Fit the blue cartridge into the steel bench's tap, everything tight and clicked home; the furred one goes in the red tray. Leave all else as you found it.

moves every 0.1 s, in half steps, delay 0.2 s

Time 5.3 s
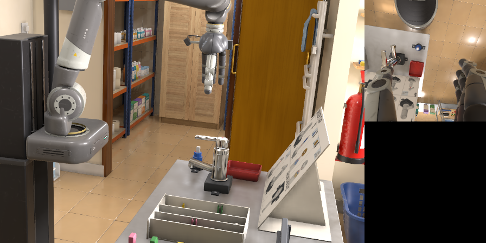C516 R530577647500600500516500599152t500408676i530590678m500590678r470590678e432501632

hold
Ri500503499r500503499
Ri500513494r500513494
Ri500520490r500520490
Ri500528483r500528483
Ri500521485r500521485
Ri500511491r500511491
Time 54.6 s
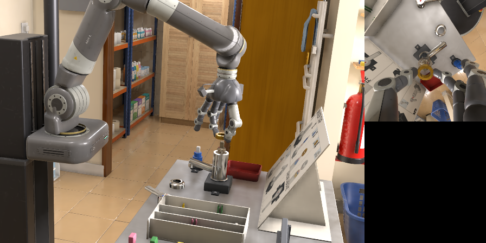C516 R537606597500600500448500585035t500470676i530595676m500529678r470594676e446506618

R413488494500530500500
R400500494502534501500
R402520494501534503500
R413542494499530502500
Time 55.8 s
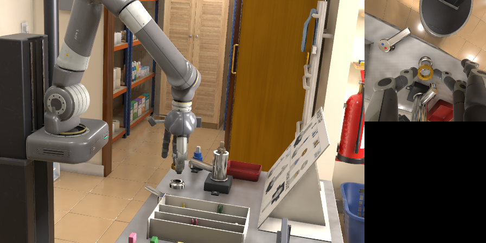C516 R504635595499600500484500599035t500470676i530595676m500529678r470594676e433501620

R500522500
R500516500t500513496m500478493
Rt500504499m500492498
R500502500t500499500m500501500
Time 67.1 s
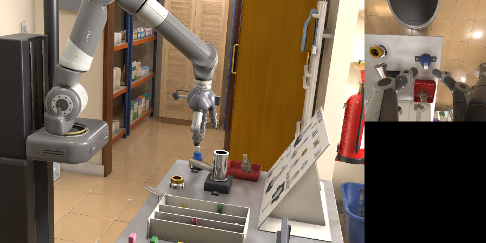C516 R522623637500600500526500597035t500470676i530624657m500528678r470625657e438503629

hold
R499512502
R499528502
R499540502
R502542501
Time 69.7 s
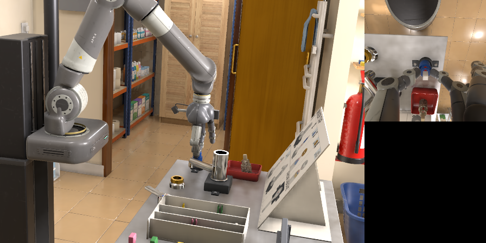C516 R522635637500600500526500597021t500477675i530612667m500521678r470614666e445505629

R500484500i500493504r500492505
R500466500i500493504r500492505
R500438500r500492504
R500414500
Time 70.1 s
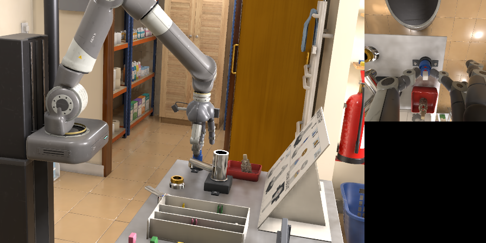C516 R522633637500600500526500597021t500477675i530603673m500521678r470604672e444505629

R501400498
R502398494i500498500r500497501
R511406476
R519418454i500498501r500498501
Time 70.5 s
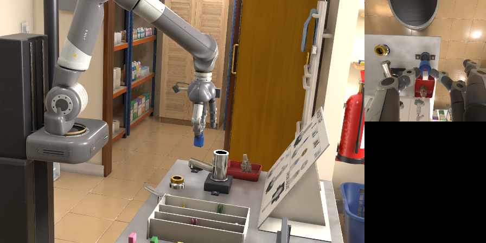C516 R522614637501600500525500597021t500477675i530599675m500521678r470597675e435502629

R530446428i500497501
R536474411
R539492404
R537500403
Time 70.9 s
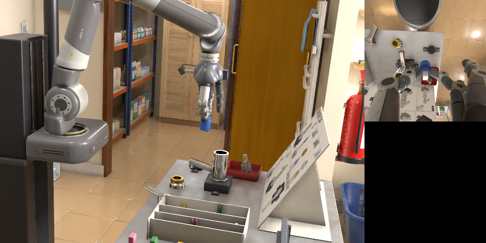C516 R527598625500600500526500597021t500477675i530595676m500521678r470595676e431501628

R536502407
R533506414
R524518439
R512530466
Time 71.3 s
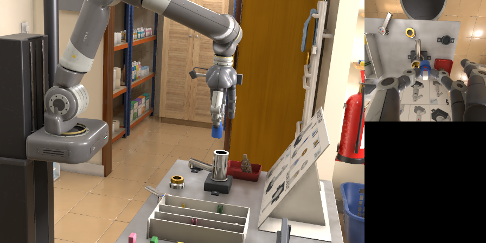C516 R535598604500600500526500597021t500477675i530594676m500521678r470595676e441504623

R505532487
R502528494
R501516498
hold
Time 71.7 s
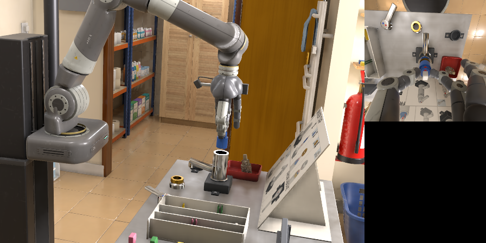C516 R538604597500600500526500597021t500477675i530594676m500521678r470595676e446506620

hold
hold
R499504502
R499510502
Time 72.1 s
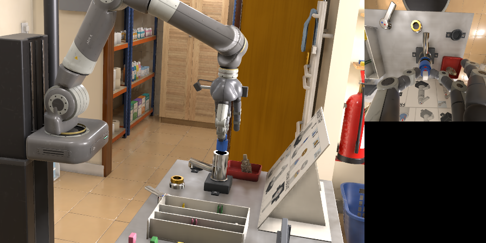C516 R538606597500600500526500597021t500477675i530594676m500521678r470595676e447506620

R499514502
R500516500
R500516500
R500516500
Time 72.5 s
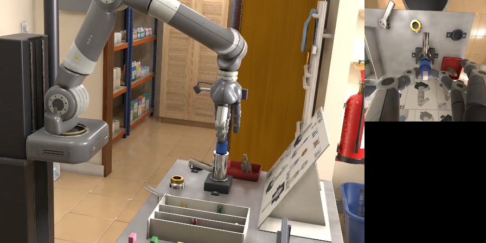C516 R538608598500600500526500597021t500477675i530594676m500521678r470595676e447507620

hold
hold
hold
R498508499
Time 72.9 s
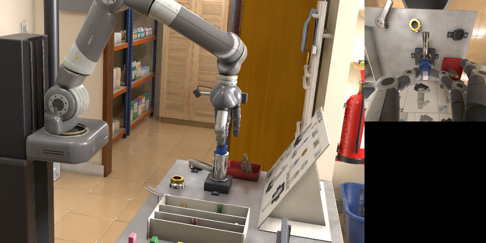C516 R538611598500600500526500597021t500477675i530594676m500521678r470595676e448507619

R498518499
R500522500
R500522500
R500520500
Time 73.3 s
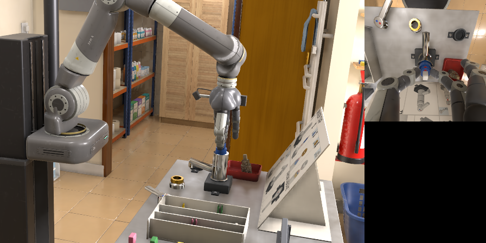C516 R538613598500600500526500597021t500477675i530594676m500521678r470595676e449507619

R501514498
R500506500
hold
hold
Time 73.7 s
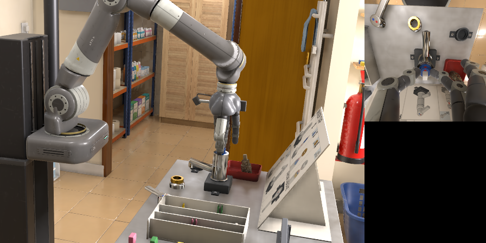C516 R538617597500600500526500597021t500477675i530594676m500521677r470595676e450508619

Rt500505499m500492498
Rt500502499m500497499
R500504500t500499500m500501500
Rt500498500m500502500
Rt500497500m500503500
R500502500t500496500m500505500
Rt500496500
Rm500505501
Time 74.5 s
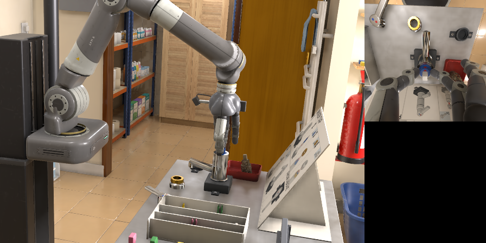C516 R538617597500600500526500597025t500474676i530594676m500522677r470595676e450508619

Rt500499500m500505501
hold
hold
Rm500504502
Ri500509496m500501501r500509496
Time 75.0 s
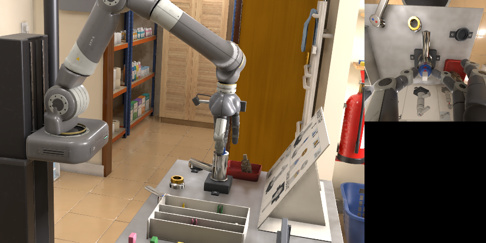C516 R538617597500600500526500597031t500471676i530594676m500526677r470595676e450508619

R500496500t500499500i500516491r500517491
R500486500i500517491r500517490
R500472500i500516490r500515490
R500454500i500513491r500513490
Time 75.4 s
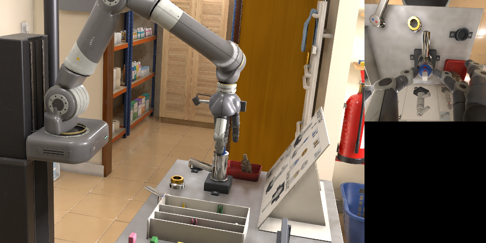C516 R538617597500600500526500597035t500471676i530605671m500529678r470606671e450508619

R498444499i500511491r500511491
R487444500500496500500i500508494
R471450498500490500500t500495500i500505496m500504500
R443468494500480500500t500492500m500507500r500502498
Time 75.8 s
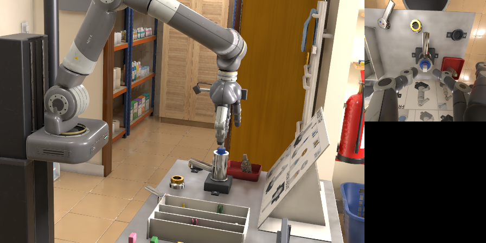C516 R538607597500600500525500597035t500470676i530621660m500529678r470622659e447506619

R419488494499470502500r500501499
R409500493499466502500
R409506493500466500500
R415528495500470500500
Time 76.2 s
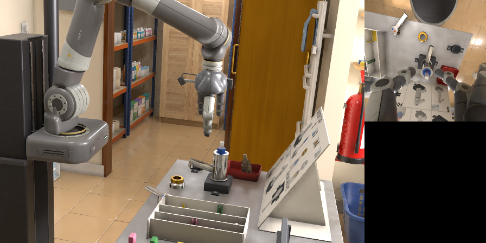C516 R524601596501600500508500600048t500463676i530625657m500535678r470624657e435502621

R425552494499474502500
R453576496501482503500
R477590498501492503500
R492596497
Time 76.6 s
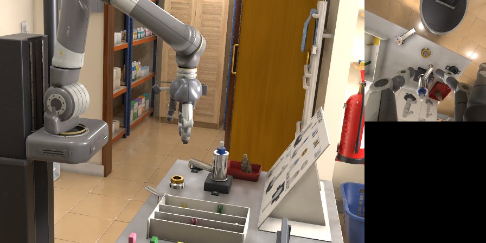C516 R506609595501600500485501599050t500462676i530625657m500536678r470624657e421499625

R498588499
R500564500
R500540500
R500518500
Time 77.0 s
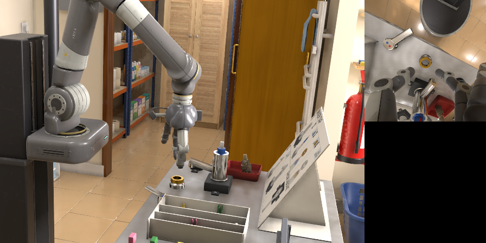C516 R504629595499600500483500599050t500462676i530625657m500536678r470624657e429501622

R500506500
hold
hold
R500512500
R498524499
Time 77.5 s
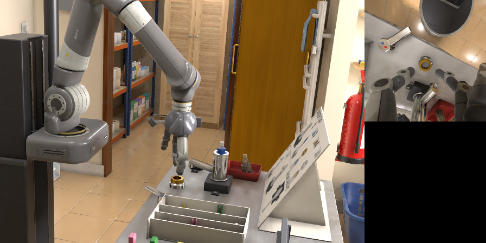C516 R505633595500600500484500599050t500462676i530625657m500536678r470624657e432501620

R498536499
R500540500
R500536500
R500526500
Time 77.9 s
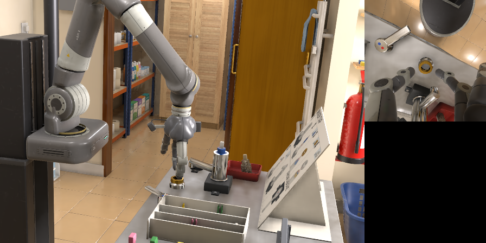C516 R504638594500600500484500599050t500462676i530625657m500536678r470624657e436502619

R499514502
hold
hold
Rt500504500m500495500
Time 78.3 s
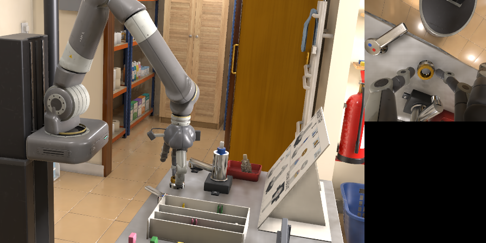C516 R504643594500600500484500599050t500462676i530625657m500536678r470624657e440504618

Rt500510500m500494500
Rt500505500m500494500
Rt500505500m500494500
Rt500503499m500494498
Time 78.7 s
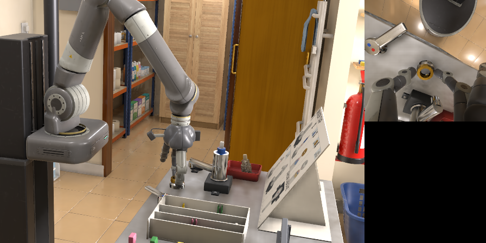C516 R504644595500600500484500599040t500467676i530625657m500531678r470624657e440504618

Rt500510497i500497503m500484495r500495504
Rt500517494i500493506m500474490r500493506
Rt500519493i500492506m500471489r500492506
Rt500519494i500492506r500492506
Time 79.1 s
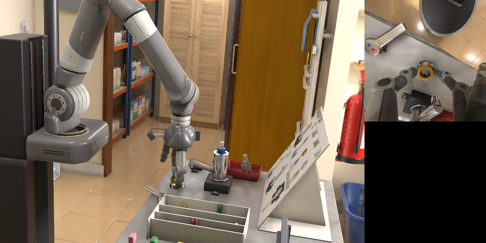C516 R504644595500600500484500599036t500469676i530623658m500529678r470622659e440504618

Ri500492506r500492506
Ri500492505r500492505
Ri500492505r500492505
Ri500492505m500471489r500492505
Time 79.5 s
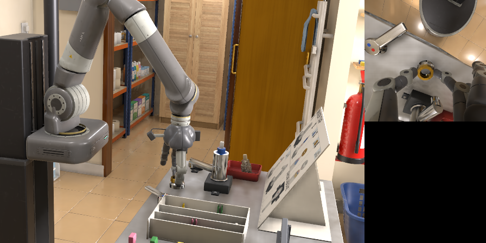C516 R504644595500600500484500599035t500470675i530613666m500528678r470612666e440504618

R498496499i500492505r500492505
R501484498i500492505r500492504
R500468500i500493503r500491504
R500442500
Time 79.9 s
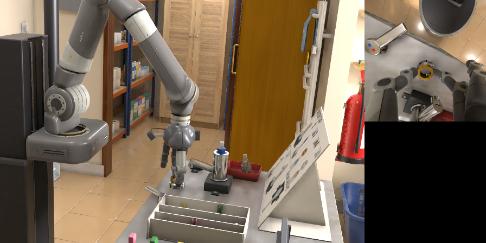C516 R504643595500600500484500599035t500470675i530603673m500528678r470602672e439504618

R500418500i500497501r500496502
R500404500i500497501
R502402501
R508402501
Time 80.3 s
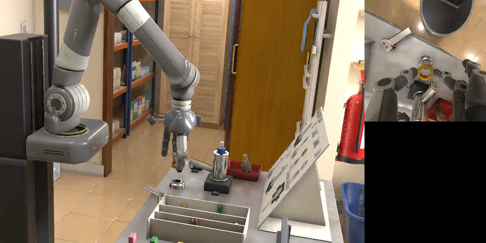C516 R504629595501600500483500599035t500470675i530597675m500528678r470595676e431501621

R516404502499496502500
R542418502499486502500
R568436505500476500500
R587466506501470503500
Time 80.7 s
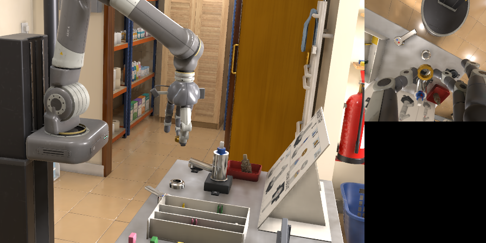C516 R507607595501600499481501598035t500470675i530595676m500528678r470595676e421499625

R595488507499468502500
R597500507500468500500
R586506508501470498500
R562518505501478498500e555520494
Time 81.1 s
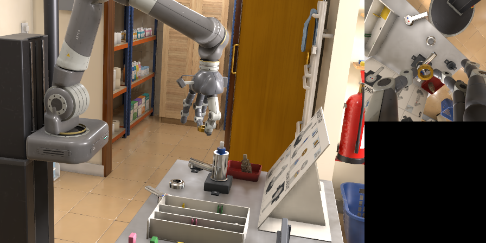C516 R523601596500600500462500593035t500470675i530595676m500528678r470594676e433501621

R535528502501488498500
R516530502
R504528499499498497500
R501516498
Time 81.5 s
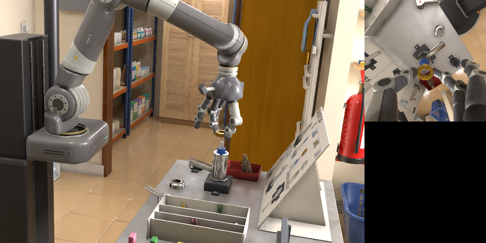C516 R538605598499600500447499585035t500470675i530595676m500528678r470594676e446506619

hold
R500498500
hold
R500502500
R500512500
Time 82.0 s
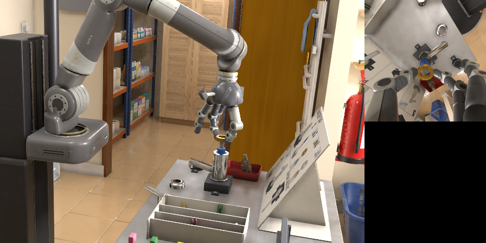C516 R538608597500600500446500584035t500470675i530595676m500528678r470594676e447507619

R498524499
R498526499
R500522500
R500518500
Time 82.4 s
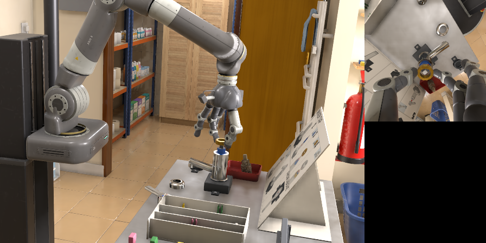C516 R538612597500600500446500584035t500470675i530595676m500528678r470594676e448507619

R500516500
R500516500
R500514500
R500508500
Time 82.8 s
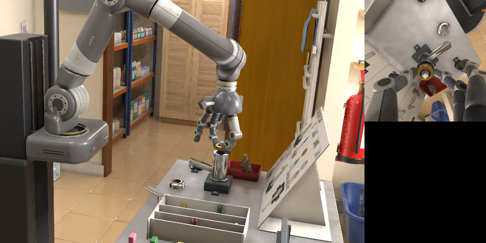C516 R538616597500600500446500584035t500470675i530595676m500528678r470594676e450508618

hold
R500502500
hold
R500502500500508500500
R500502500500544500500
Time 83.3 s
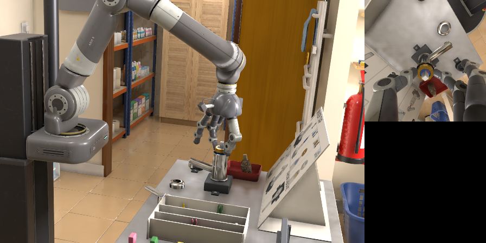C516 R538617597500600500446500584035t500470675i530595676m500528677r470594676e450508618

R500502500500582500500
R500502500500600500500
R499502502500604500500
R499502502500604500500
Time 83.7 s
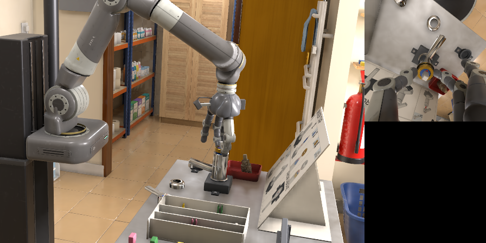C516 R538617597500600500485500599035t500470675i530595676m500528677r470594676e451508619

R500502500500602500500
R500502500500602500500
R499502502500604500500
R499502502500604500500
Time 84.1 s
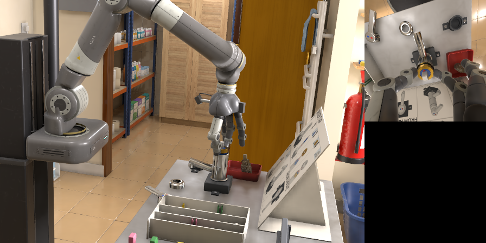C516 R538617597500600500552500586035t500470675i530595676m500528677r470594676e451508622

R500502500502602501500
R500502500502602501500
R499502502500602500500
R499500502500602500500e508502524
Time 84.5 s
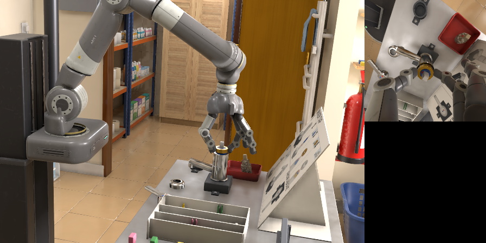C516 R538617597500600500599500513035t500470675i530595676m500528677r470594676e452508625

R500500500500602500500
R500502500500602500500
R500500500500602500500
R500500500500602500500
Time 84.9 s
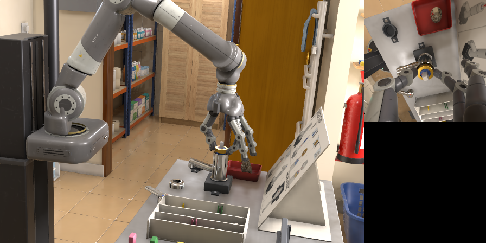C516 R538618597500600500579500439035t500470675i530595676m500528677r470594676e454509630

R500502500500602500500
R500500500500602500500
R500500500500604500500
R500500500500606500500m500472490
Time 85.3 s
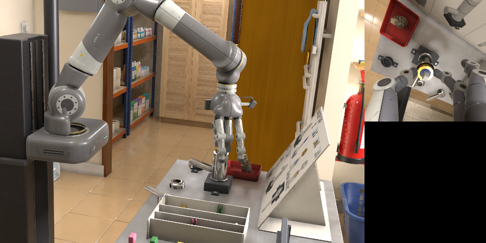C516 R538618597500600500512500401035t500470675i530595676m500528677r470594676e455510634

R500500500500606500500t500517495m500474491
R500500500500606500500t500516495e515514535
R500500500500606500500m500475492
R500500500500606500500t500515496m500476492
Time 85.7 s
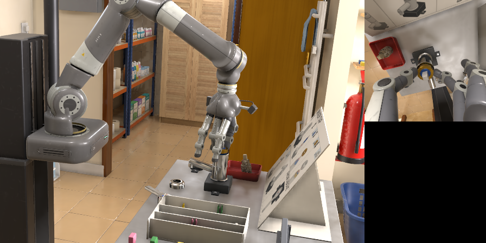C516 R538618597500600500444500417035t500470675i530595676m500528678r470594676e457511640

R500500500500608500500
R500502500500606500500t500510497m500483495
R500502500500606500500t500503499m500495499
R500500500500594500500t500499500m500501500
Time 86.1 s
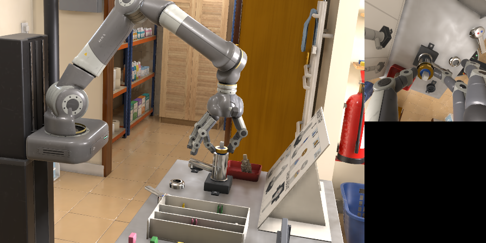C516 R538618597500600500400500495035t500470675i530595676m500529678r470594676e461515648

R500500500500550500500t500498500m500502500
R500502500500498500500t500497500m500503500
R498502499500446500500t500497500
R498500499500408500500
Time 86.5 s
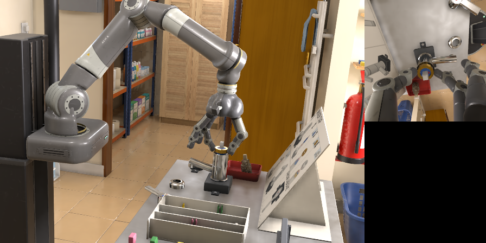C516 R538618597500600500411500545039t500468675i530595676m500531678r470594676e464520656

R498498499500396500500
R500498500500394500500t500499500i500514493m500501500r500514493
R500500500500394500500t500498500i500520489r500517491
R500500500500396500500i500517490m500501500r500520488
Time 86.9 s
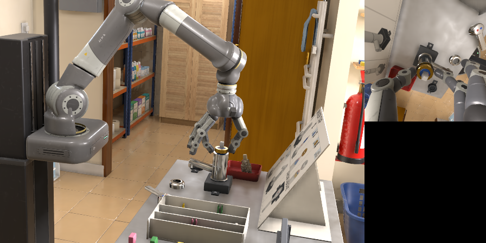C516 R538618597500600500402500480044t500466675i530595676m500533678r470595676e461515648

R500498500500396500500i500515489r500517488
R500498500500396500500i500512491r500513490
R500500500500396500500
R500500500502396501500i500505496r500504497
